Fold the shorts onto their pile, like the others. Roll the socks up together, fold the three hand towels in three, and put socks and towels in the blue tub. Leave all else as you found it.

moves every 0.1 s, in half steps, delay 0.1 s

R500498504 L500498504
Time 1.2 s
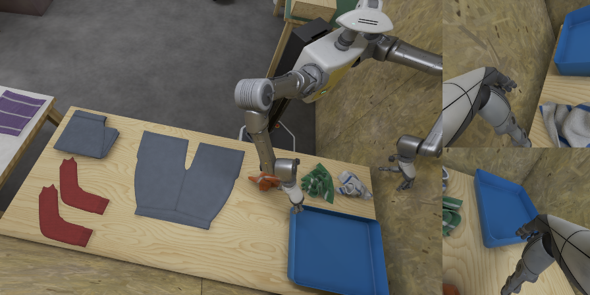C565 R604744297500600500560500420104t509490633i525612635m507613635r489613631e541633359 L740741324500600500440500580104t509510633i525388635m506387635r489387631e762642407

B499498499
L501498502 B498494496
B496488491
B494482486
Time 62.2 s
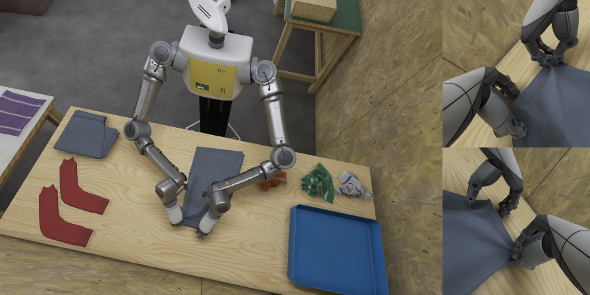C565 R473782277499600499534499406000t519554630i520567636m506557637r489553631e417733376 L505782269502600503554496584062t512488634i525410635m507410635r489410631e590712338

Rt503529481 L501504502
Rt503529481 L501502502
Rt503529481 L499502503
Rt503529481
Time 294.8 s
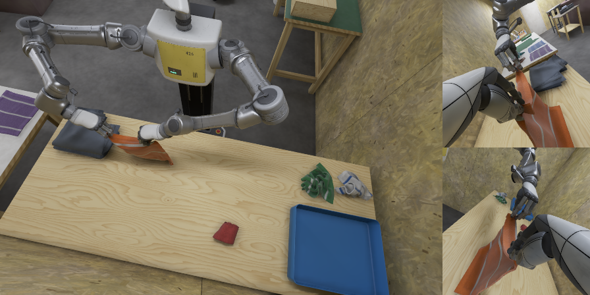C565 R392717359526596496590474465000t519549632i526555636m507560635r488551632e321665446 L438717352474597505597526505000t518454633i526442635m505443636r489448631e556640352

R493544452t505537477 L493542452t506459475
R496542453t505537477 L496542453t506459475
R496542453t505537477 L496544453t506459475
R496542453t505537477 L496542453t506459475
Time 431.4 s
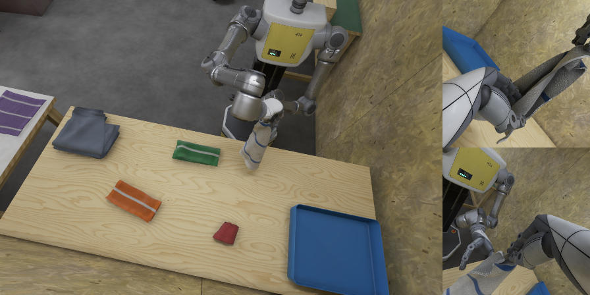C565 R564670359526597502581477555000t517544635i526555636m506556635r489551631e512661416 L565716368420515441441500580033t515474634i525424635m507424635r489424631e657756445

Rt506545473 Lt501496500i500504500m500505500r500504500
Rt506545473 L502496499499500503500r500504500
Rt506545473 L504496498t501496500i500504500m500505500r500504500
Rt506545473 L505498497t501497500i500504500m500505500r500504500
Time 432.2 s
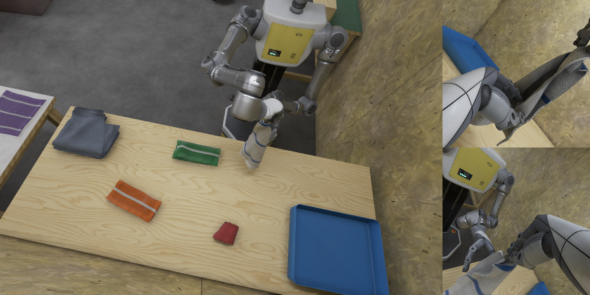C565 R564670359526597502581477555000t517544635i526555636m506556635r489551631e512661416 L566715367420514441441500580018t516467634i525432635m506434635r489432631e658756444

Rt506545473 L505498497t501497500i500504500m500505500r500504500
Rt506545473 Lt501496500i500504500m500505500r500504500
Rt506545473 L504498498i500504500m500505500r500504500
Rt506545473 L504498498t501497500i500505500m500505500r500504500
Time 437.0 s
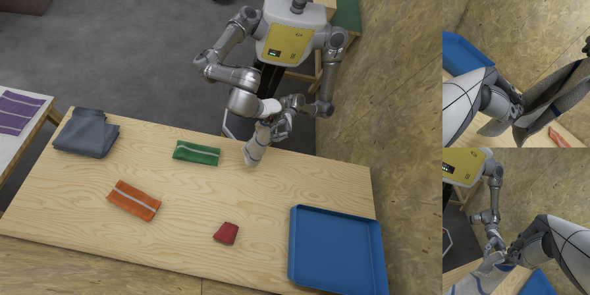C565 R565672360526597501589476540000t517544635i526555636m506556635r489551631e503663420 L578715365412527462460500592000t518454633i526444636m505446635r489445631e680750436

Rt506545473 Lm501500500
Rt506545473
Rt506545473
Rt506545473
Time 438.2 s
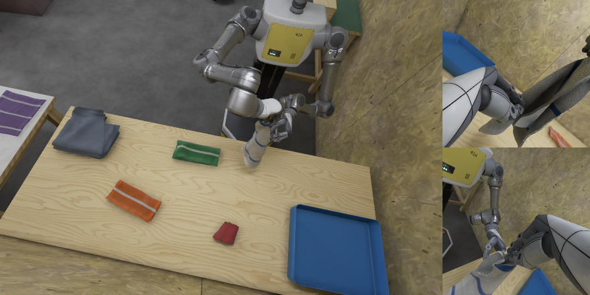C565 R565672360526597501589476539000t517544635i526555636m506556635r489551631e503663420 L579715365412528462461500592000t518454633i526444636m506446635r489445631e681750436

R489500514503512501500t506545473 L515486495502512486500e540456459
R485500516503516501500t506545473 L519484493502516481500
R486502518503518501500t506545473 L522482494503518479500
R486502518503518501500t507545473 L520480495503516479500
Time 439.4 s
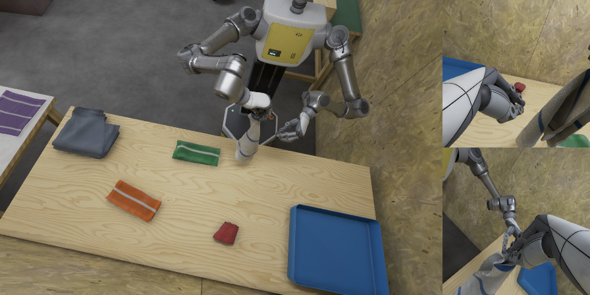C565 R557675368524597498597476506000t517544635i526555636m506556635r489551631e484669433 L588707363424564493495505600000t518454633i526444636m506446635r489445631e703716413

R491508513503512501500t506545473 L511478506496516478500
R491510513503512501500t506545473 L512478507498516477500
R490512511503512501500t506545473 L511478508498516477500
R490512511503514501500t506545473 L511478508496516478500
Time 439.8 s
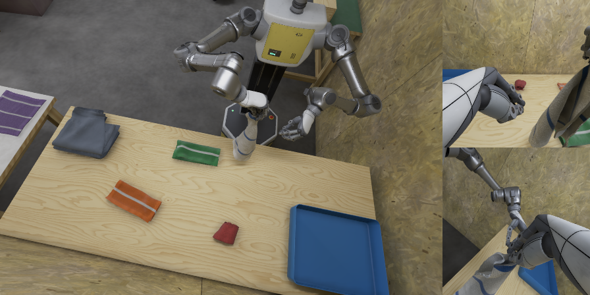C565 R554677370523597498597477495000t517544635i526555636m506556635r489551631e478670438 L591703364437577501509507599000t518454633i526444636m506446635r489445631e707699407

R493512512503514501500t506545473 L509476509496514478500
R495512513503512501500t506545473e485498516 L509478509497514479500e497470488
R494512511504512503500t506545473 L507478510497516479500e498444486
R497510512502512504500t506545473 L505478511496516478500e499434485
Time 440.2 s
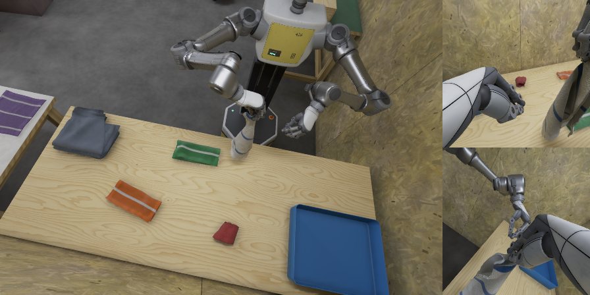C565 R552680372522597498597478486000t517544635i526555636m506556635r489551631e475671442 L593700365448585504519507598000t518454633i526444636m506446635r489445631e707692405

R496512515501512502500t506545473 L508476512496516478500e491444486
R497512517501512502500t506545473 L507476514496516478500e488454488
R497512517503514501500t506545473 L505476515496516478500
R500512518503512501500t506545473 L503476516496516478500
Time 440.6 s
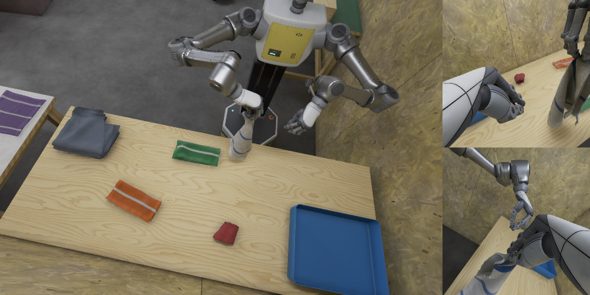C565 R551683375520598497595480476000t517544635i526555636m506556635r489551631e471670447 L595695368466594507533505594000t518454633i526444636m506446635r489445631e706677402

R500512520501512502500t506545473 L504476518497516479500
R501512522501512502500t506545473 L504476518497514479500
R501512522504512503500t506545473 L505478520496514478500
R502510519503512501500t506545473 L502480519495514480500
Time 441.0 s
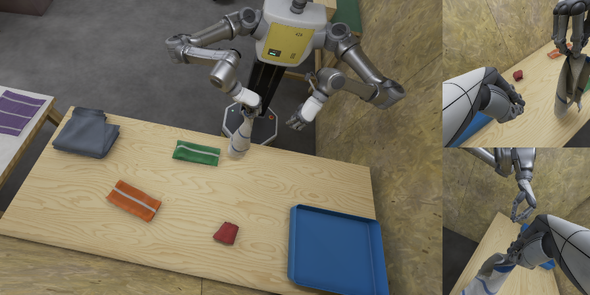C565 R551686378519598497593481468000t517544635i526555636m506556635r489551631e468671451 L596692371480598508543502590000t518454633i526444636m506446635r489445631e703670400

R502508514501508502500t506545473 L501484515498512486500
R502506510501506502500t506545473 L502488510499508489500
R503502505t506545473 L503492505
Rt506545473
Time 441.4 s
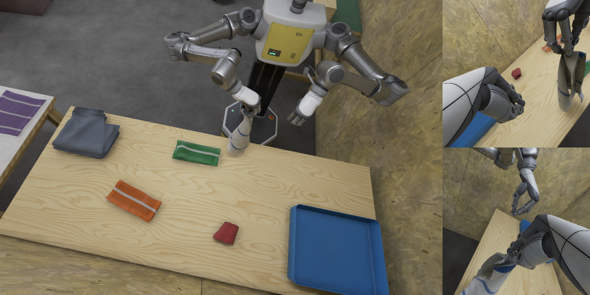C565 R551688381517598497591483462000t517544635i526555636m506556635r489551631e466670454 L597688374492599507551498586000t518454633i526444636m506446635r489445631e700664399

Rt506545473
Rt506545473
Rt506545473
Rt506545473
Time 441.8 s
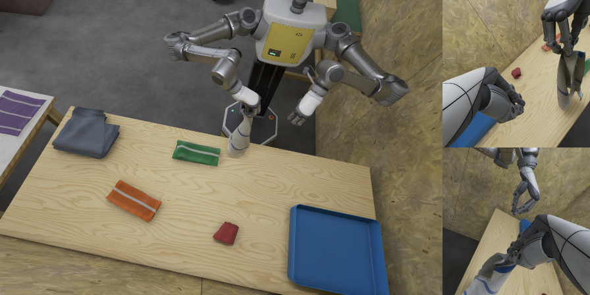C565 R551688381517598497591483462000t517544635i526555636m506556635r489551631e466670454 L597688374493599507551498586000t518454633i526444636m506446635r489445631e700663399

R504498503t506545473
Rt506545473
R504498503t506545473
Rt506545473
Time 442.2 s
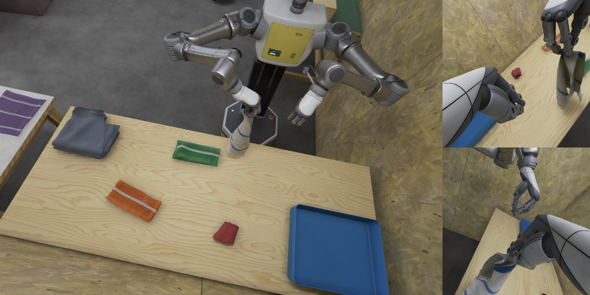C565 R551689381517598497591483462000t517544635i526555636m506556635r489551631e466670454 L597688374492599507551498586000t518454633i526444636m506446635r489445631e700663399

Rt506545473
Rt506545473
Rt506545473
Rt506545473
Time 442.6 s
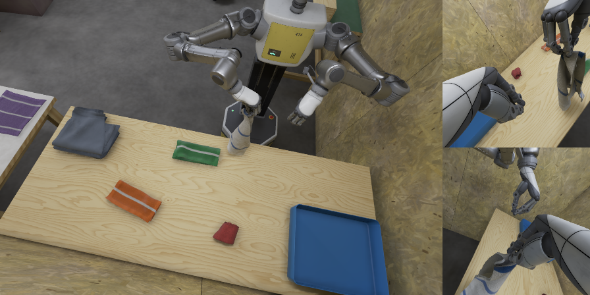C565 R551689381517598497591483462000t517544635i526555636m506556635r489551631e466670454 L597688374492599507551498586000t518454633i526444636m506446635r489445631e700663399

Rt506545473
Rt506545473
Rt506545473
Rt506545473
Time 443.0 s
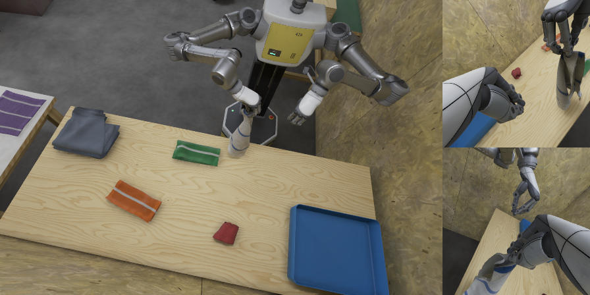C565 R551689381517598497591483462000t517544635i526555636m506556635r489551631e466670454 L597688374492599507551498586000t518454633i526444636m506446635r489445631e700663399

Rt506545473
Rt506545473
Rt506545473
Rt506545473
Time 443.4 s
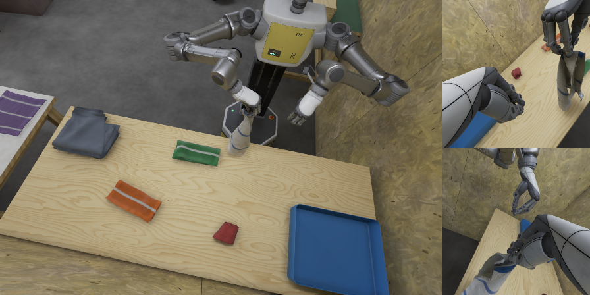C565 R551689381517598497591483462000t517544635i526555636m506556635r489551631e466670454 L597688374492599507551498586000t518454633i526444636m506446635r489445631e700663399

Rt506545473
Rt506545473
Rt506545473
Rt506545473
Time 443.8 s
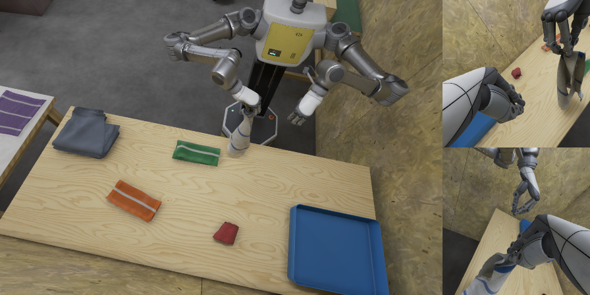C565 R551689381517598497591483462000t517544635i526555636m506556635r489551631e466670454 L597688374492599507551498586000t518454633i526444636m506446635r489445631e700663399

Rt506545473
Rt506545473
Rt506545473 L504504503500498504500t500501500i500499500m500498500r500497500
Rt506545473 L504510505501496511500t498510501i502491501m500490501r500490501
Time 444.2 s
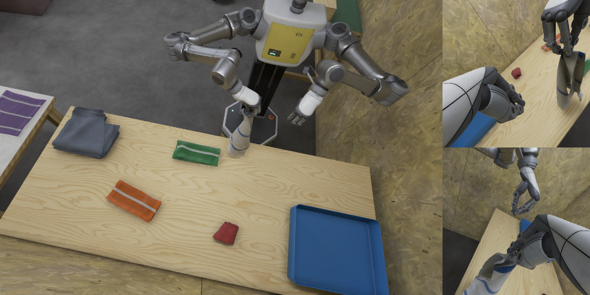C565 R551689381517598497591483462000t517544635i526555636m506556635r489551631e466670454 L597688374492599507551498586000t518454633i526444636m506446635r489445631e701664399

Rt506545473 L506518508502492519500t497519501i501483501m500486501r500487500
Rt506545473 L504524509503488525500t497519500i501484499m500482500r500484500
Rt506545473 L504528509506486531500i499488499
Rt506545473 L502530510504486531500r500493500
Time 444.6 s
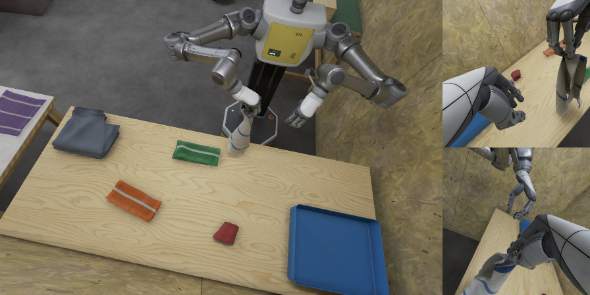C565 R551689381517598497591483462000t517544635i526555636m506556635r489551631e466670454 L597692375480598507546503589022t515470634i527430637m506433636r489432631e705670401

Rt506545473 L502530510504486531500t500501500i498498500
Rt506545473 L501530511504486531500
Rt506545473 L499530512505484533500
Rt506545473 L497530512506484531500t500499500
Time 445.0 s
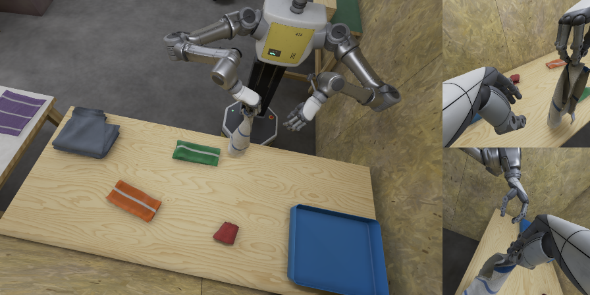C565 R551688381517598497591483462000t517544635i526555636m506556635r489551631e466670454 L596698376457590507535509593033t515474633i525425636m506426635r489425631e711685406

Rt506545473 L496528511506486531500
Rt506545473 L494528510504486531500
Rt506545473 L493528512505486533500e503586539
Rt506545473 L492528511506488532500
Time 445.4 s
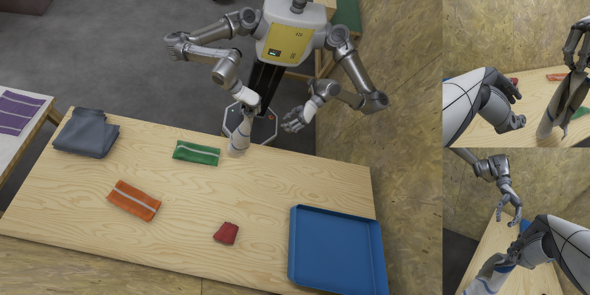C565 R551688381517598497591483462000t517544635i526555636m506556635r489551631e466670454 L594704378437578504522512597032t515474633i525425636m506426635r489425631e714702413

Rt506545473 L489528510509490533500
Rt506545473 L485526511509490533500
Rt506545473 L481526511507490534500
Rt506545473 L479526512506492532500
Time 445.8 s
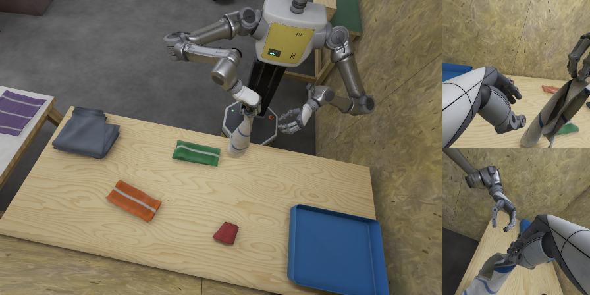C565 R551688381517598497591483462000t517544635i526555636m506556635r489551631e466671454 L591709380420560502511511599032t515474633i525425636m506426635r489425631e712721422

Rt506545473 L476526511508492532500
Rt506545473 L473526513509490533500
Rt506545473 L470526512509488533500
Rt506545473 L468524513508490532500
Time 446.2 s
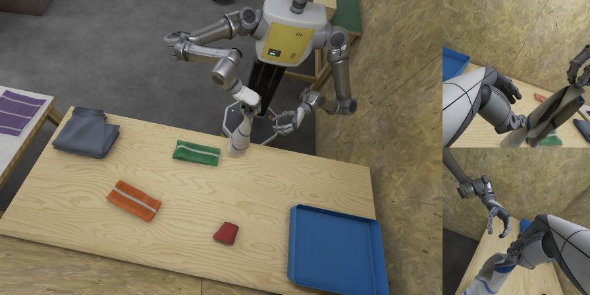C565 R551689381517598497591483462000t517544635i526555636m506556635r489551631e466671454 L585714382407537499501505600032t515474633i525425636m506426635r489425631e701745439

Rt506545473 L472520511506492528500e442564565
Rt506545473 L478516510504492522500e452548553
Rt506545473 L487508506502494514500e470528534
Rt506545473 Le486512513
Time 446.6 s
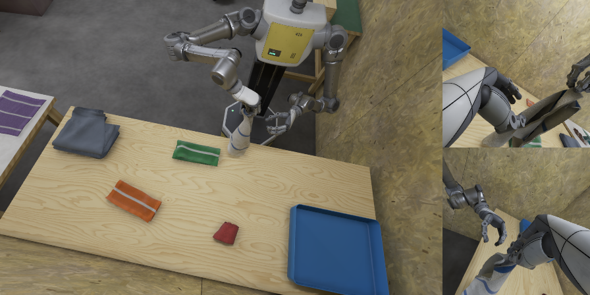C565 R551689381517598497591483462000t517544635i526555636m506556635r489551631e466671454 L579718384402519494494501600032t515474633i525425636m506426635r489425631e691756451

Rt506545473 L501498502501500502500
Rt506545473 L504500503
Rt506545473
Rt506545473
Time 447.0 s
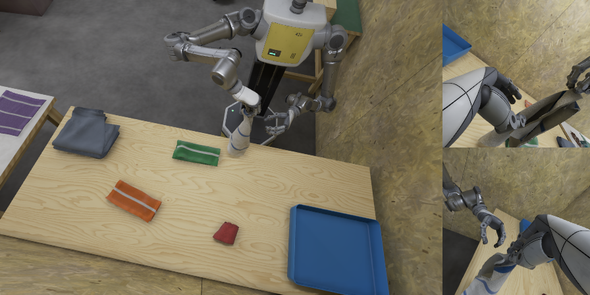C565 R551689381517598497591483462000t517544635i526555636m506556635r489551631e466671454 L578718383402518494494500600032t515474633i525425636m506426635r489425631e690756451

Rt506545473
Rt506545473
Rt506545473
Rt506545473
Rt506545473 L499498503
Rt506545473 L494502505
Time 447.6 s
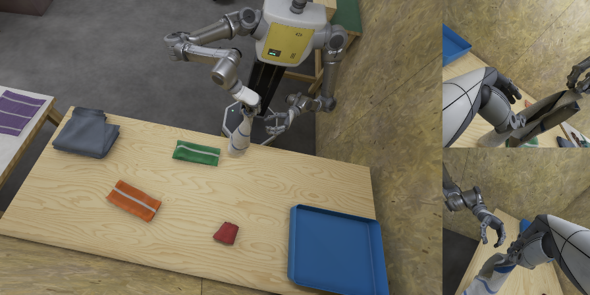C565 R551689381517598497591483462000t517544635i526555636m506556635r489551631e466671454 L578718384402518494494500600032t515474633i525425636m506426635r489425631e690756451

Rt506545473 L488506508501498502500
Rt506545473 L482510513501494502500
Rt506545473 L476512516500492500500
Rt506545473 L472514515500492500500
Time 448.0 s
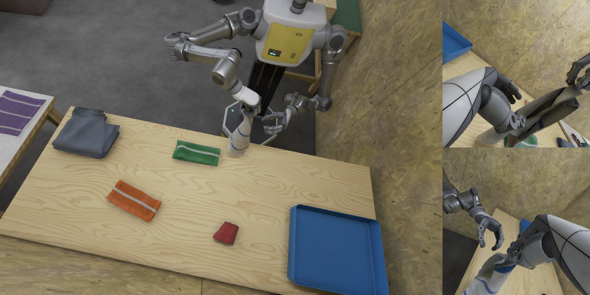C565 R551689381517598498591483462000t517544635i526555636m506556635r489551631e466671454 L575720385402517492491500600032t515474633i525425636m506426635r489425631e686759454

Rt506545473 L471516514500492500500
Rt506545473 L472516511500494500500
Rt506545473 L473516508500496500500e467508515
Rt506545473 L474516506e484502499
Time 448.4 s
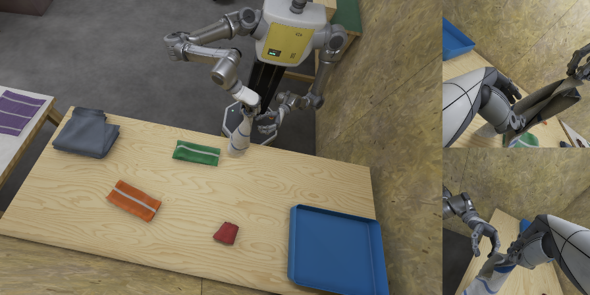C565 R551689381517598497591483462000t517544635i526555636m506556635r489551631e466671454 L568723387402517487486500599032t515474633i525425636m506426635r489425631e676763460

Rt506545473 L474516506e493498490
Rt506545473 L476518505e491498491
Rt506545473 L476518505e493498490
Rt506545473 L476520505e494496487
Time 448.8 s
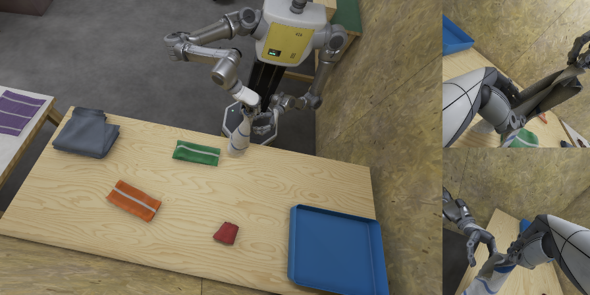C565 R551689381517598497591483462000t517544635i526555636m506556635r489551631e466671454 L562727388402517486486500599032t515474633i525425636m506426635r489425631e673763460

Rt506545473 L478518504e490498494
Rt506545473 L484516503e486502502
Rt506545473 L490512502e489502505
Rt506545473 L496504502e494500501
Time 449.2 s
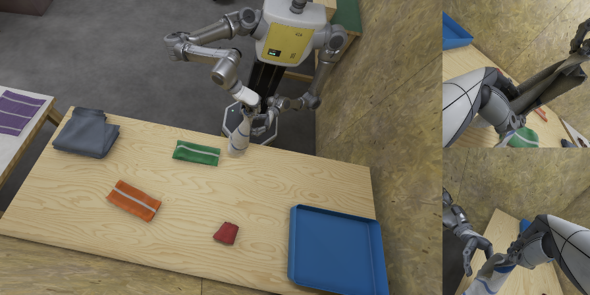C565 R551689381517598497591483462000t517544635i526555636m506556635r489551631e466671454 L558732388402517486486500599032t515474633i525425636m506426635r489425631e671763459

Rt506545473 Le499500498
R504498503t506545473
Rt506545473
Rt506545473
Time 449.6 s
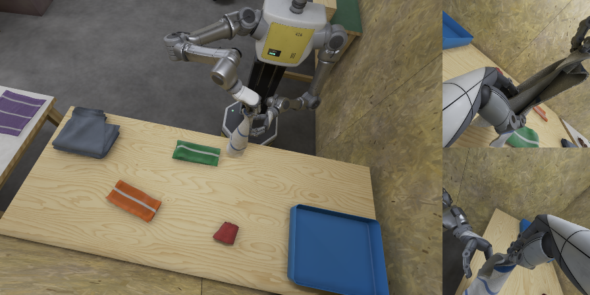C565 R551689381517598497591483462000t517544635i526555636m506556635r489551631e466671454 L557732388402517486486500599032t515474633i525425636m506426635r489425631e670763460

Rt506545473
Rt506545473
Rt506545473
Rt506545473
